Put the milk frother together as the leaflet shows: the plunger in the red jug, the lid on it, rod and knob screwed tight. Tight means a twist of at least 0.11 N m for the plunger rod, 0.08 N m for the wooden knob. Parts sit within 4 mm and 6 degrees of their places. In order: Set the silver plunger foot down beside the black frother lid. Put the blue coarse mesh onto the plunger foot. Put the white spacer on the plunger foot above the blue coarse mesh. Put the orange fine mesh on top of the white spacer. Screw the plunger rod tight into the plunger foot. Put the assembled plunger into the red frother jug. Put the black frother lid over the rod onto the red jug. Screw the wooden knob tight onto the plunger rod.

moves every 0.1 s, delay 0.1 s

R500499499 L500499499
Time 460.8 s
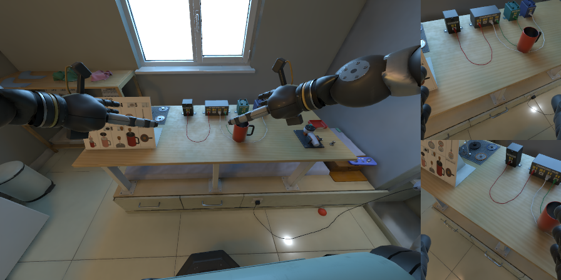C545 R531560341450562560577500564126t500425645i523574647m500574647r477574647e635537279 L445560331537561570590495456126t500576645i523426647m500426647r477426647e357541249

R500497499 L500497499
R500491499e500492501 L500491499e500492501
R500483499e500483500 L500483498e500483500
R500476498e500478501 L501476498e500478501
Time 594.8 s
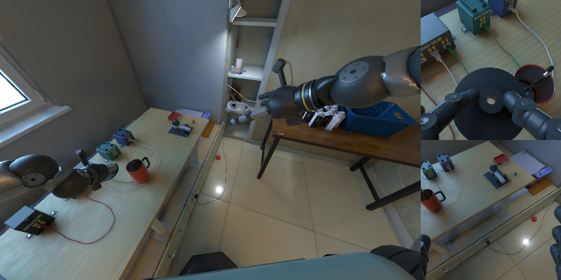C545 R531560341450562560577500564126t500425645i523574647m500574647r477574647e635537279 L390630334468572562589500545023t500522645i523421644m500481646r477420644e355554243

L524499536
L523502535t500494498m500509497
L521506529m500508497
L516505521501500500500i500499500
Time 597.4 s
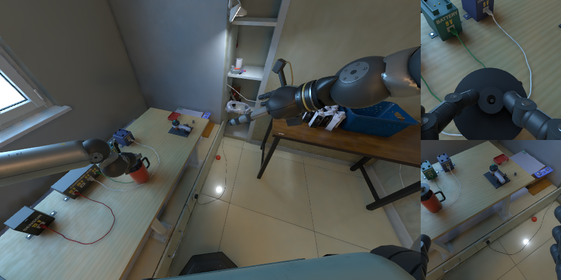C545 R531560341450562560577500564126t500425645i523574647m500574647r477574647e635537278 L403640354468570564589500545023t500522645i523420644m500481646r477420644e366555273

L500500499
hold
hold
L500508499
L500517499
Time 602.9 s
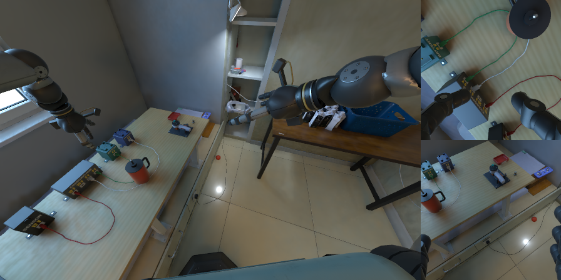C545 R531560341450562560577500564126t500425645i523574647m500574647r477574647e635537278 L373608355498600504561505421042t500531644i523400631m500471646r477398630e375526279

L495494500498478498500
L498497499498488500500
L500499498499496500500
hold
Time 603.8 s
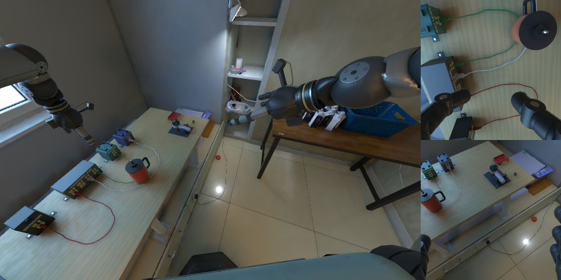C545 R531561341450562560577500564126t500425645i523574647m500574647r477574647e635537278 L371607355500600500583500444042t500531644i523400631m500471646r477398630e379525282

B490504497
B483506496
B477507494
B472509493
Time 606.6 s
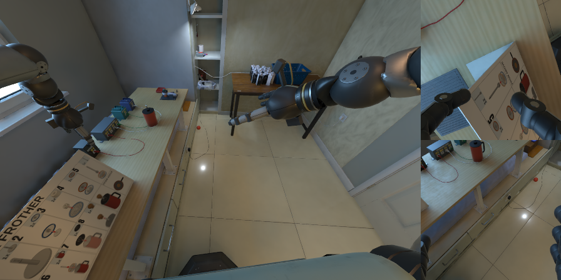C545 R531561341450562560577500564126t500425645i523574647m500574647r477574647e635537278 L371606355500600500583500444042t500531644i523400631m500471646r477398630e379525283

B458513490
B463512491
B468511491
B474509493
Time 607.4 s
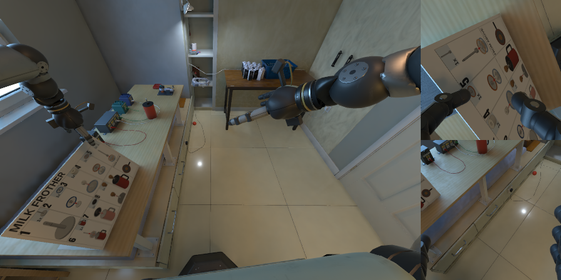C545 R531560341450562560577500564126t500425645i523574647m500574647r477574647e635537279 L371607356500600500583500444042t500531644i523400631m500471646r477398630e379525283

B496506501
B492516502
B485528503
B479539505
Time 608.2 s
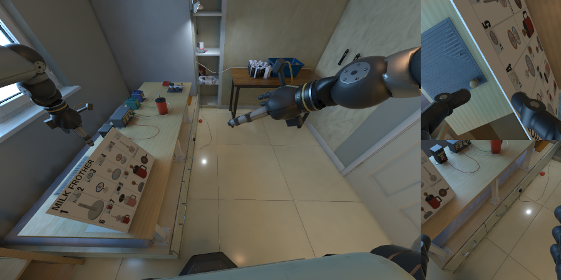C545 R531560340450562560576499564126t500425645i523574647m500574647r477574647e635536278 L371607355500600500583500444042t500531644i523400631m500471646r477398630e378525282

B475547506
B479539505
B484529504
B490518503
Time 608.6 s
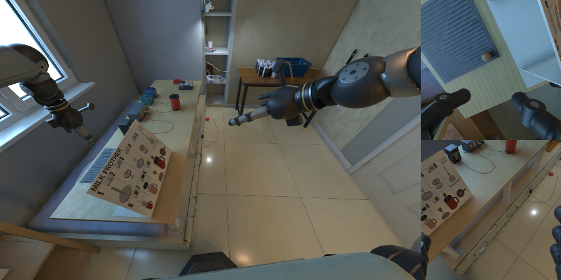C545 R531560341450562560577499564126t500425645i523574647m500574647r477574647e636537279 L372607355500600500583500444042t500531644i523400631m500471646r477398630e380525283

hold
hold
hold
hold
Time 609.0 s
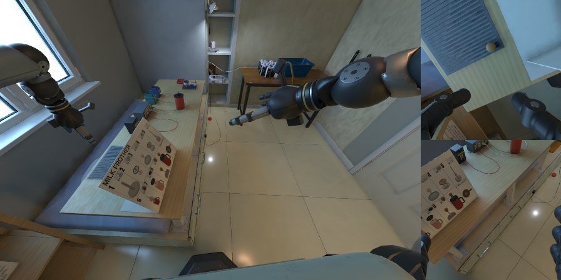C545 R532561342450562560577500564126t500425645i523574647m500574647r477574647e636537278 L372607356500600500583500444042t500531644i523400631m500471646r477398630e380525283

hold
hold
hold
hold
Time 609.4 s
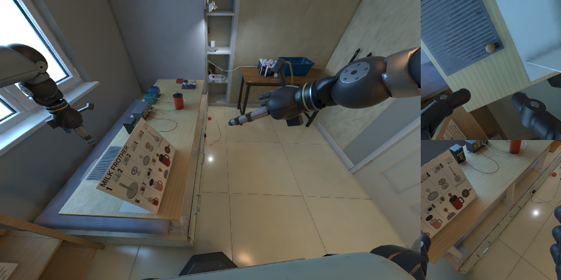C545 R531560341450562560577500564126t500425645i523574647m500574647r477574647e635537278 L371607355500600500583500444042t500531644i523400631m500471646r477398630e379525282

hold
L501511500
L500525499
L499538499
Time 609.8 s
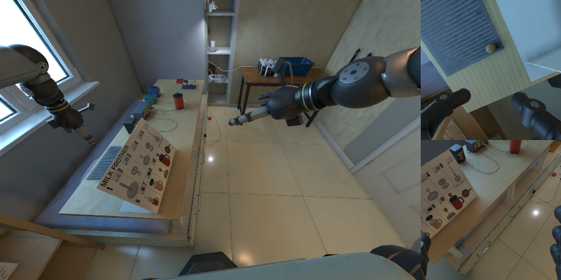C545 R531561341450562560577500564126t500425645i523574647m500574647r477574647e635537278 L371608355500600500583500444042t500531644i523400631m500471646r477398630e378526282

L500544500
L500547500
L500549500
L501548500
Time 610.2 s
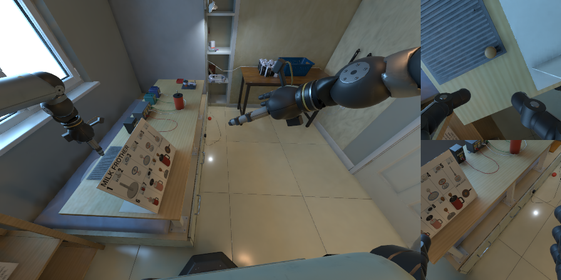C545 R531560341450562560577500564126t500425645i523574647m500574647r477574647e635537278 L371627356500600499583500444042t500531644i523400631m500471646r477398630e377536284

L501548500
L501549501e503535509
L500547501e505536509
L500544500e507534509
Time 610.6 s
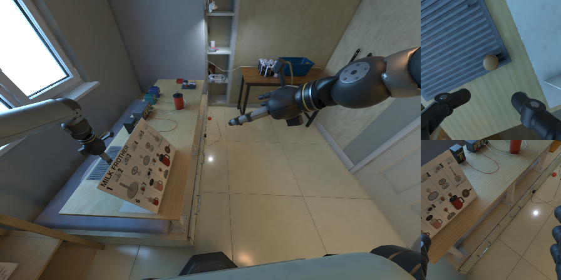C545 R531560341450562560577500564126t500425645i523574647m500574647r477574647e635537278 L371649356500600500583500444042t500531644i523400631m500471646r477398630e377548287

L500538500
L500530499
L501520500
L501509500
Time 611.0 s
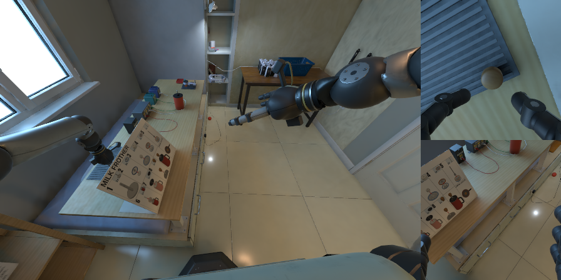C545 R531561341450562560577500564126t500425645i523574647m500574647r477574647e635537278 L371666356500600499583499444042t500531644i523400631m500471646r477398630e380560290

hold
hold
hold
hold
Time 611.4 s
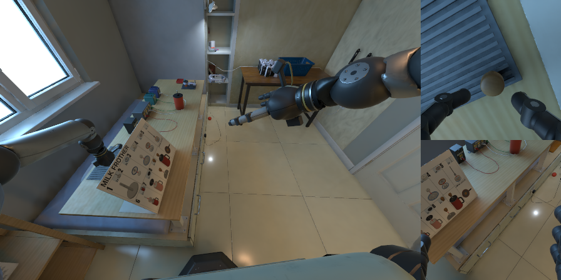C545 R531561341450562560577500564126t500425645i523574647m500574647r477574647e635537278 L371669357500600500583500444042t500531644i523400631m500471646r477398630e381562291

hold
L500499498
hold
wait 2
L501510498
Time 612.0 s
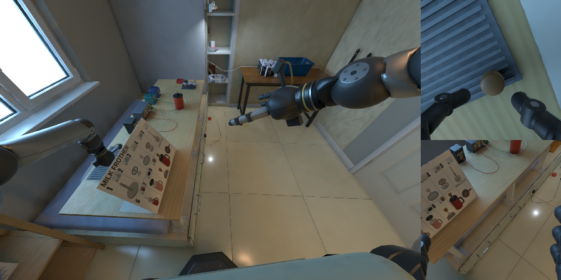C545 R531561341450562560577500564126t500425645i523574647m500574647r477574647e635537278 L371669356500600500583500444042t500531644i523400631m500471646r477398630e381562291

L501520498500501501500
L501520498
L501512499
L501506499
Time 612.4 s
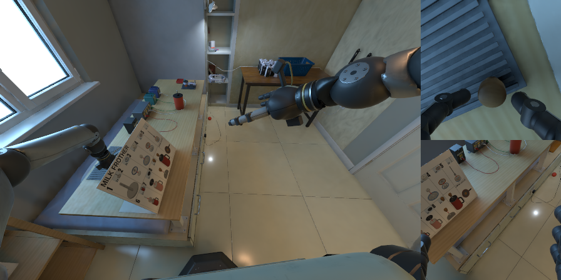C545 R531561341450562560577500564126t500425645i523574647m500574647r477574647e635537278 L371676356499600500583500444042t500531644i523400631m500471646r477398630e383566292

hold
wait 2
Lt500499500i500498498m500501500
Lt500496500m500505500
Lt500492500m500508500
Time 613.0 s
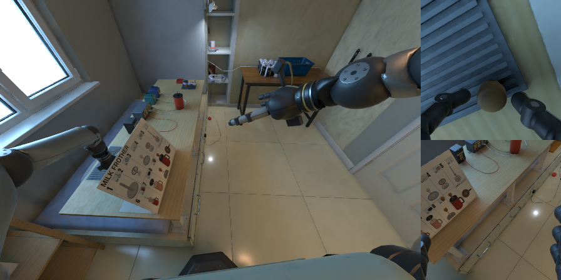C545 R531561341450562560577500564126t500425645i523574647m500574647r477574647e635537278 L371677356499600500583500444042t500531644i523400631m500471646r477398630e383567292

L500499498500501500500t500489500m500511500
Lt500499500m500502500
Lt500495499i500499499m500509497r500502501
L501499499t500490496i500502501m500518493r500505504
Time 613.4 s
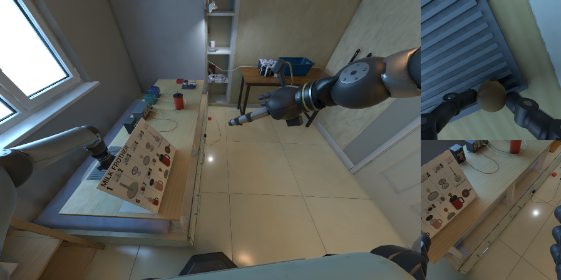C545 R531561341450562560577500564126t500425645i523574647m500574647r477574647e635537278 L371677356499600500582500443028t500524645i523400632m500479647r477398630e383567292

L501499499500501500500t500484495i500505504m500523491r500506505
Lt500485495i500505504m500520492r500506505
L500496499t500484495i500504503m500521492r500506505
L500485499i500503502r500507505
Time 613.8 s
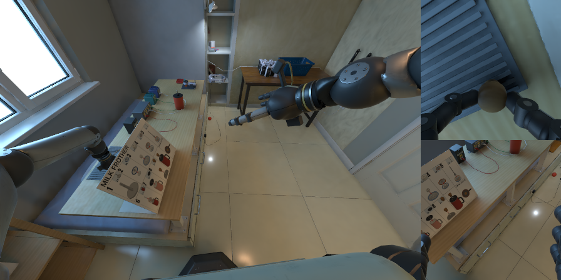C545 R531561341450562560577500564126t500425645i523574647m500574647r477574647e635537278 L371677356500600500582500442024t500523644i523407637m500481645r477404634e383567292

L501471498500499500500r500507504
L503457498500500500500i500502501m500522491r500507504
L504449498500503500500i500503502r500507504
L504446499500505500500i500503502r500507504
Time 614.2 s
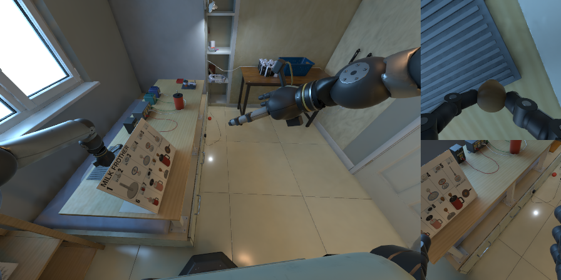C545 R531561341450562560577500564126t500425645i523574647m500574647r477574647e635537278 L372666356499600500582500442024t500522644i523411640m500481646r477412640e379561289

L504445498500505500500
L505446498499505499500r500505502e497472496
L505445499499505499500e502466498
L504446499499505500500r500503501e506466501
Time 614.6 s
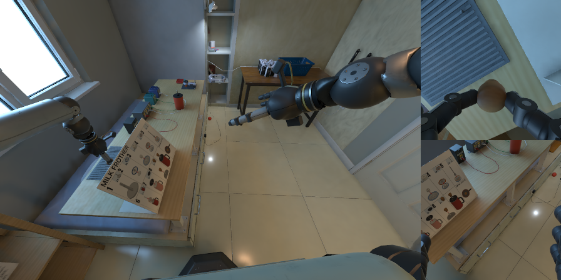C545 R531561341450562560577500564126t500425645i523574647m500574647r477574647e635537278 L373642356500600501577501436024t500522644i523413641m500481646r477419644e375548285

L505446498499505500500e507466499
L508446498500506500500e509463499
L514449498500506500500e512464500
L526456498500506500500e514467501
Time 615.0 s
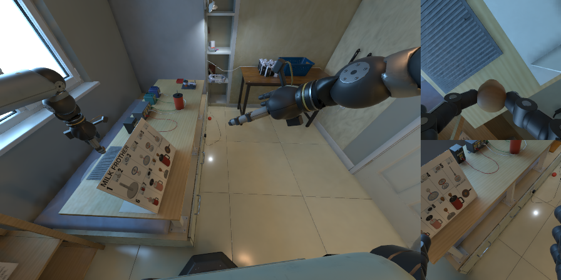C545 R531561341450562560577500564126t500425645i523574647m500574647r477574647e635537278 L376619356500600500572500430024t500522644i523413642m500481646r477422645e377532283

L538467498499506500500e514475502
L544480498499505500500e514483506
L544490499500504500500e514485506
L535495499500504500500e511489505
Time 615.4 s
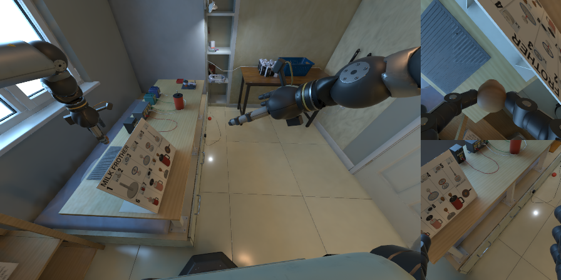C545 R531560341450562560577500564126t500425645i523574647m500574647r477574647e635537278 L390604356500600500565500424024t500522644i523413642m500481646r477422645e381521283

L524497498e508495505
L512499498500501499500
hold
hold
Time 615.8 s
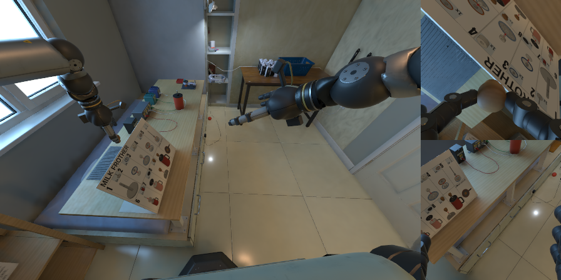C545 R531561341450562560577500564126t500425645i523574647m500574647r477574647e635537278 L401603356500600500562500422024t500522644i523413642m500481646r477422645e384517284

hold
hold
hold
B502497501
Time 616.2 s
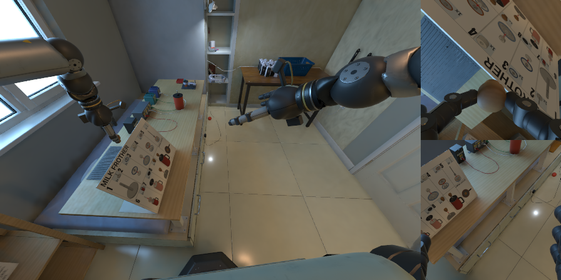C545 R531560341450562560577500564126t500425645i523574647m500574647r477574647e635537278 L401603356500600500562500422024t500522644i523413642m500481646r477422645e384518284

B506490502
L501499499 B513479503
B520468505
B526459506
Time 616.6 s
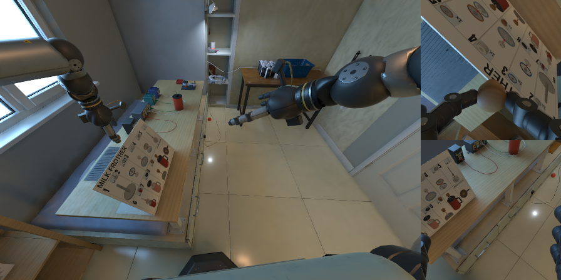C545 R532560342450562560577499564126t500425645i523574647m500574647r477574647e635537278 L402603356501600500562500422024t500522644i523413642m500481646r477422645e385518285

B530452507
B533449508
B533448508
B533448508
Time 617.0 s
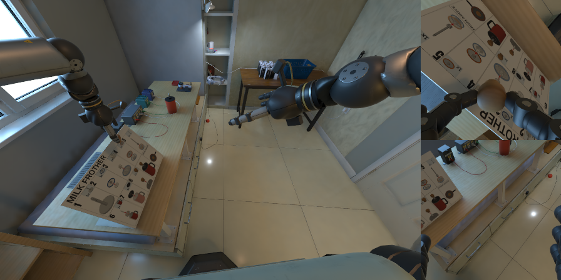C545 R531561341450562560577500564126t500425645i523574647m500574647r477574647e632537275 L401603356500600500562500422024t500522644i523413642m500481646r477422645e381518282

B530452507
B527457506
B522465505
B516475504
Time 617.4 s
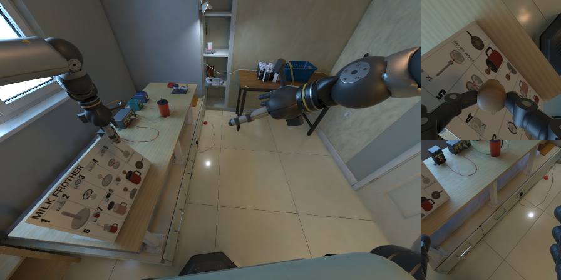C546 R531561341450562560577500564126t500425645i523574647m500574647r477574647e632537276 L401603355500600500562500422024t500522644i523413642m500481646r477422645e382517282

B509486503
B504495501
B504499501
B507498501
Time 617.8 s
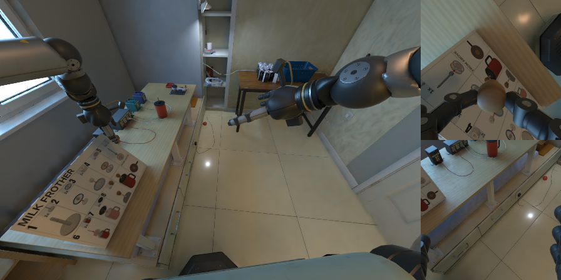C545 R531560340450562560577500564126t500425645i523574647m500574647r477574647e634536278 L400603355500600500562500422024t500522644i523413642m500481646r477422645e383517283

B512496502
B517494503
B522492504
B526490505
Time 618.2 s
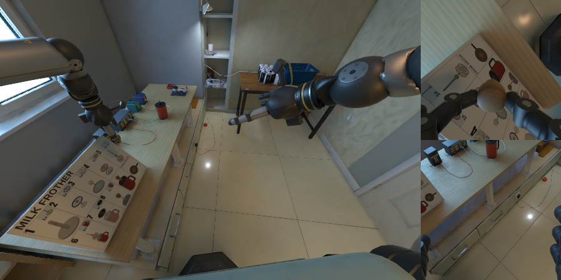C545 R531560342450562560577500564126t500425645i523574647m500574647r477574647e635537277 L401603356500600500562500422024t500522644i523413642m500481646r477422645e384518284

B529489506
B533489507
B537488507
B541486508
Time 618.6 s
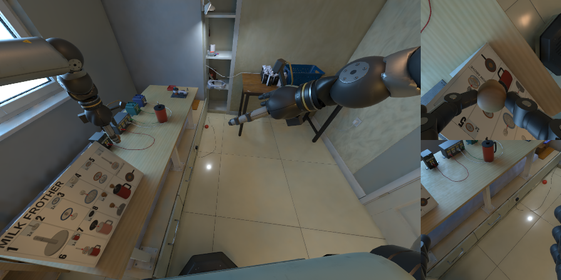C545 R531560341450562560577500564126t500425645i523574647m500574647r477574647e635537276 L401603356500600500562500422024t500522644i523413642m500481646r477422645e384518283

B543485509
B547483509
B548483509
B552482510
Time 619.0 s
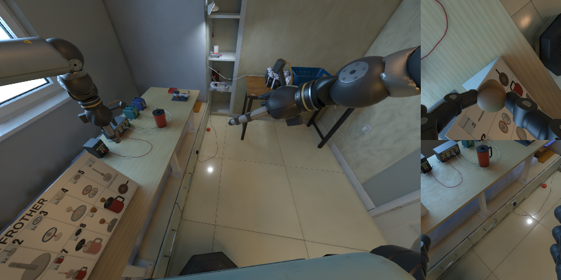C545 R531561341450562560577500564126t500425645i523574647m500574647r477574647e634537275 L401603356500600500562500422024t500522644i523413642m500481646r477422645e384518282

B553481510
B555481511
B557480511
B558480511
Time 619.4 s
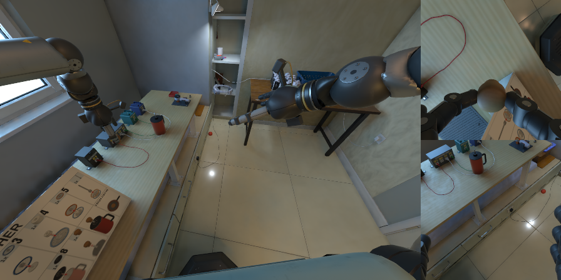C545 R531560341450562560577500564126t500425645i523574647m500574647r477574647e634537275 L401603356500600500562500422024t500522644i523413642m500481646r477422645e384518282

B559480511
B560479512
B559479512
B558480512
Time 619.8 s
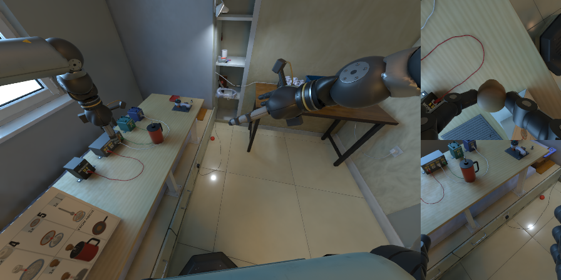C545 R531561341450562560577500564126t500425645i523574647m500574647r477574647e634537274 L401603355500600500562500422024t500522644i523413642m500481646r477422645e384518281

B559480511
B559479511
L500500500 B556480511
B555481511
